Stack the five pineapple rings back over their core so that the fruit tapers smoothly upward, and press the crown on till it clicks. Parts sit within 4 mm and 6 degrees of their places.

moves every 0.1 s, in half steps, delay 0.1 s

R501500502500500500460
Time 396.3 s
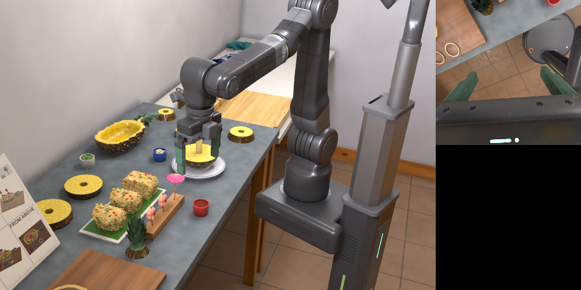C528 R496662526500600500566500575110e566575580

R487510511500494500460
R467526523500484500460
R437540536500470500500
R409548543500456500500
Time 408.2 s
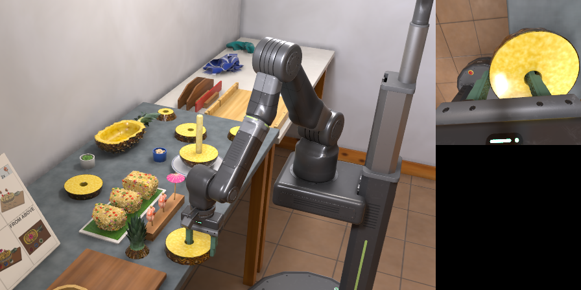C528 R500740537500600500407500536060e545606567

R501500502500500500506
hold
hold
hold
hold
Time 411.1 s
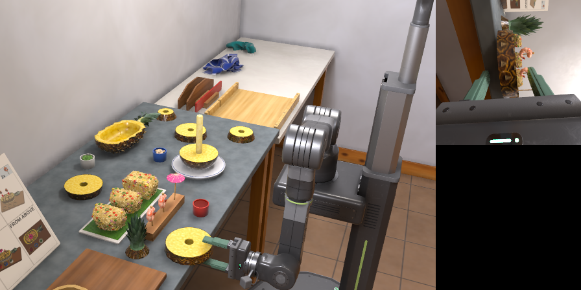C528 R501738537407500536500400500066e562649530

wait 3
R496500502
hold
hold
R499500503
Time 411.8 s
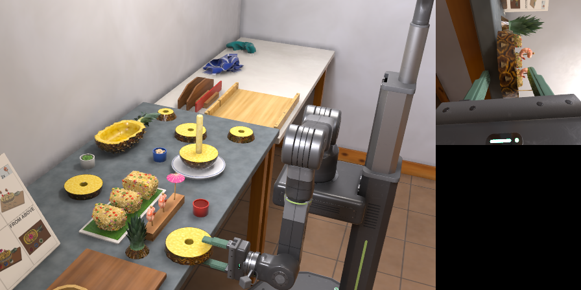C528 R501738537407500536500400500066e561649530

hold
R499500503498500501460
R501500502498500501460
R501500502500500500460
hold
R499498503
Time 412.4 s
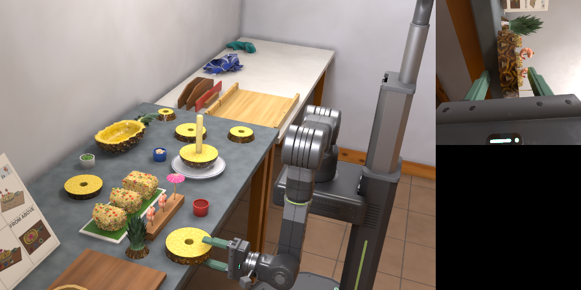C528 R501738537407500536500400500062e561649530

R499498503500500500460
R499498503500500500471
hold
hold
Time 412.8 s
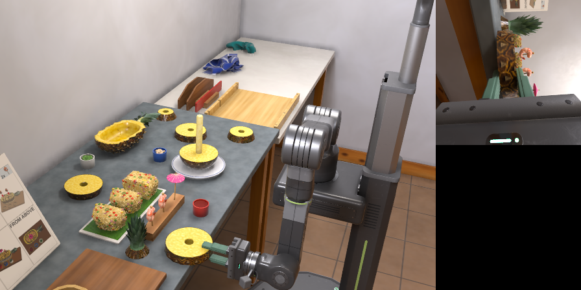C528 R501738537407500536500400500026e561649530

hold
R501498502
R505484506500502500500
R514464515500506500500
R528442538498512501500
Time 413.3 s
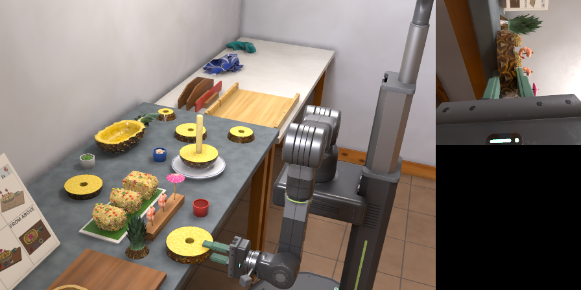C528 R502736537407501537499400500026e562648531

R539430561501516502500
R543422582501520502500
R538418595501524502500
R528416602501526502500
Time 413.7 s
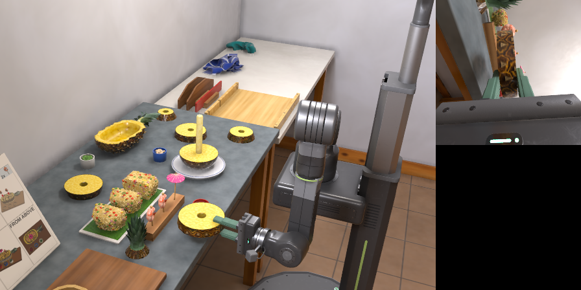C528 R510722551413501549499400501026e568634535

R520416604502528504500
R511418608502530504500
R503420610501530502500
R495424612501530502500
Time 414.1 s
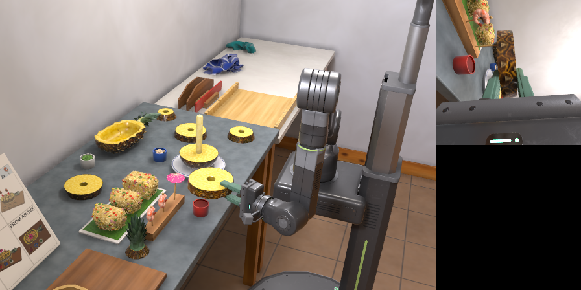C528 R513705573424501565499400501026e569617545

R490428614501532502500
R483434615503532501500
R479438615503530501500
R474444618503528501500
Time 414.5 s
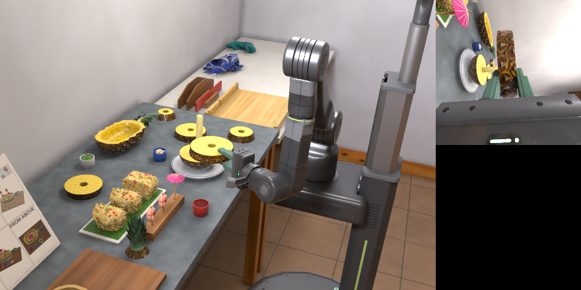C528 R511691597441501581499400501026e562603560

R469450618501528502500
R466460620503526501500
R464470621504524503500
R466486620503522501500
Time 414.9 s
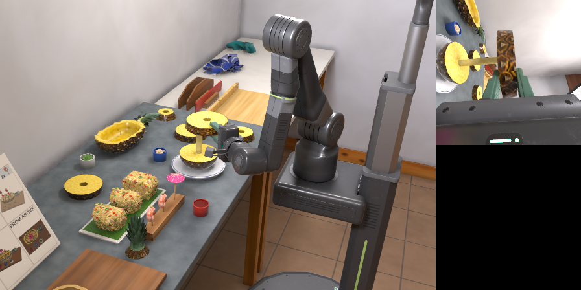C528 R504681621458501591499400501026e551594579

R468498612501518502500
R476506588501510502500
R485510561503504501500
R494508532
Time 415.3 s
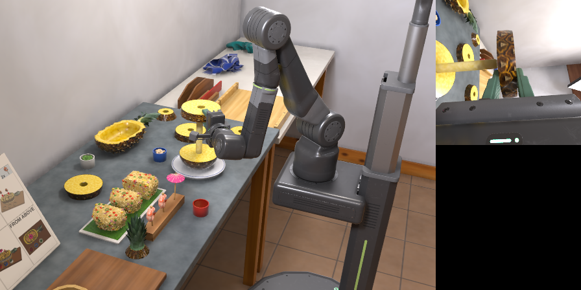C528 R498682642467501595500400501026e539593594

hold
hold
hold
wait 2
R504498503503500501500
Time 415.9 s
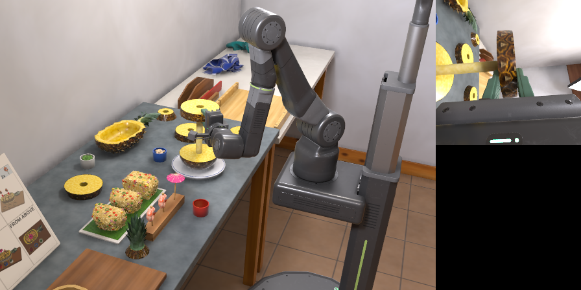C528 R498683645468501595500400501026e536594597

R504496503
R503496501
hold
hold
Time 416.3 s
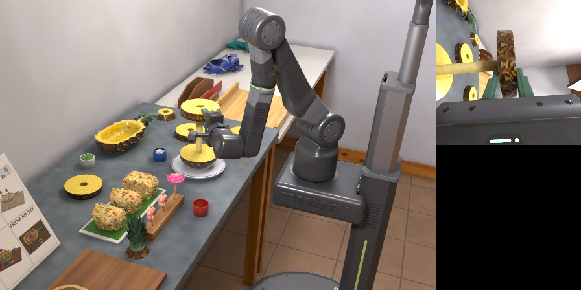C528 R498683645468500595500400500026e536595597

hold
R501510502
R501522502
R501530502
R503538501
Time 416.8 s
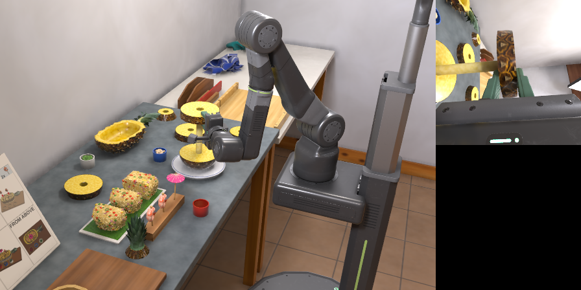C528 R498687645468500595500400500026e532598595

R503556501
R501576502
R501586502
R503586501
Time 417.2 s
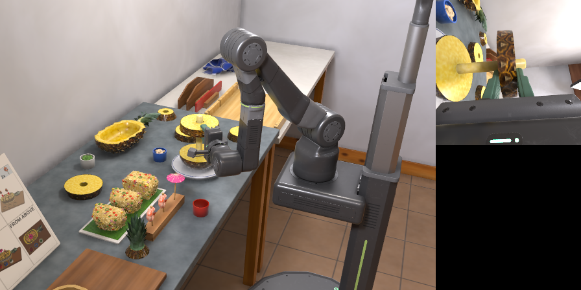C528 R497702645468500595500400500026e521612588

R503568501
R503548501
R504524503
hold
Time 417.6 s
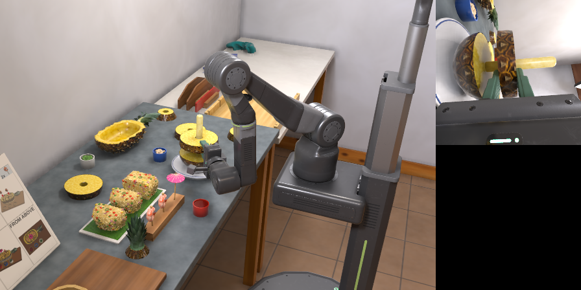C528 R498714645468500595500400500026e514622584

hold
hold
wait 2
R503498501500500500517
hold
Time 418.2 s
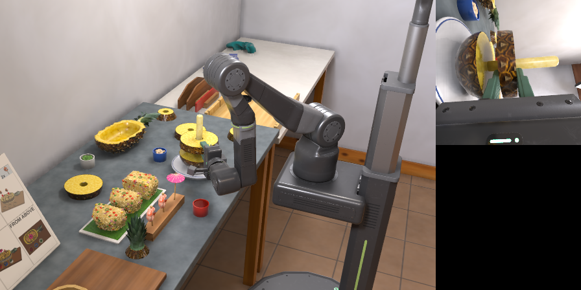C528 R498714645468501595500400501026e514623584

hold
hold
hold
R501498502
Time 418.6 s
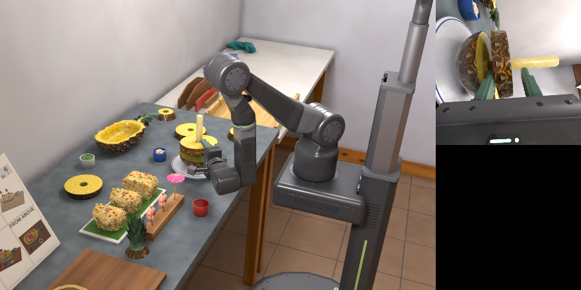C528 R498714645468501595500400501043e514623584

R501500502495500498500
R501504502484500495500
R500506504471500492500
R501508506461500488500
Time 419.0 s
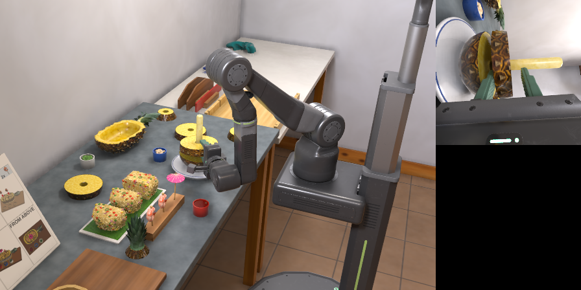C528 R497715645468509594497400509043e515620585

R504508503456500484500
R505508497456500484500
R507506483457500486500
R513502467459500485500
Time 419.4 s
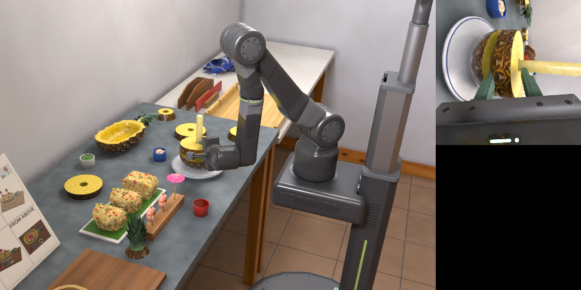C528 R498717645471541586487409539043e524605595

R517500458464500486500
R517498458471500490500
R514496469481500494500
R506498486492500497500
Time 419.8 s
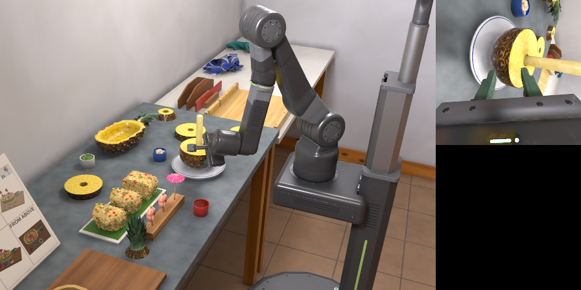C528 R501717636475563574480422559043e537594599

hold
R501500502
hold
R510490511495498498524
R524478526488496495500
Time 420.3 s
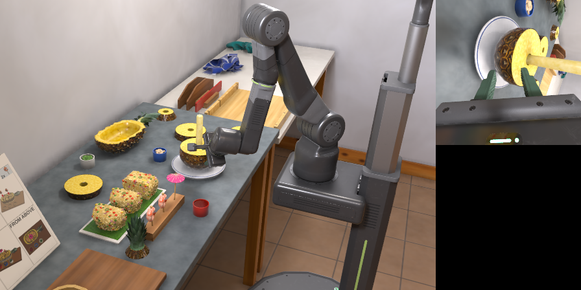C528 R501717635475565572479424561043e540591600

R537468553479492488500
R544464581470488484500
R540470594466486481500
R527486591465486479500
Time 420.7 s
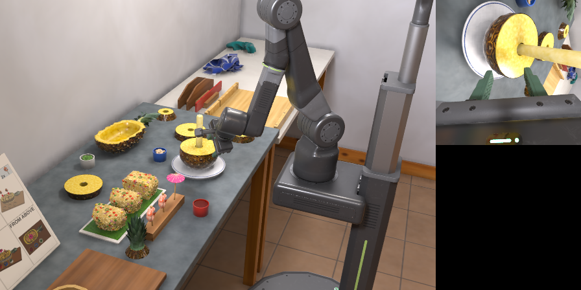C528 R507711645477576561470435570064e552582615

R514498587466486481500
R502506581470488484500
R494514574472490485500
R488518571474490484500
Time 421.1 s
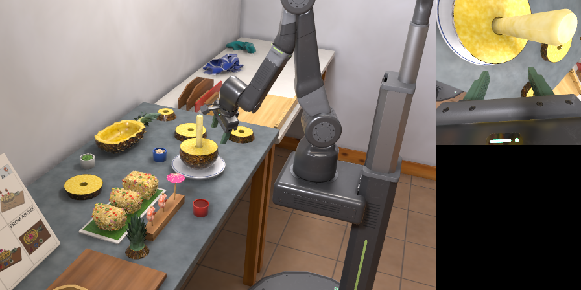C528 R511710664483591537455459579067e563577631

R482522571473488482500
R473530576471488481500
R466538579469488482500
R457544588471486483500
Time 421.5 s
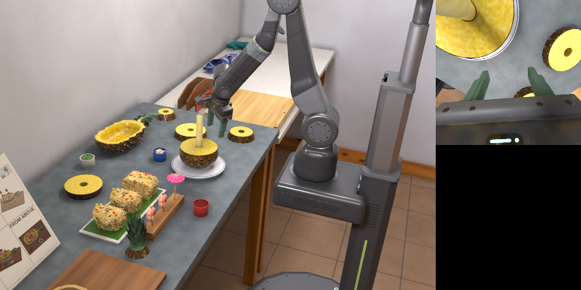C528 R507716682494599513444485581067e550583646

R450546596474488484500
R447546600484492490500
R446544598494496496500
R459536579
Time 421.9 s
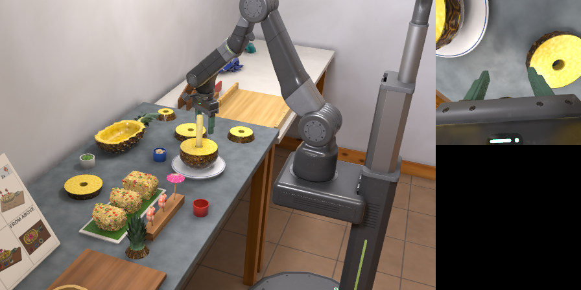C528 R497725700502600498438503578067e537594660

R472528556
R486514529
R495504509
hold
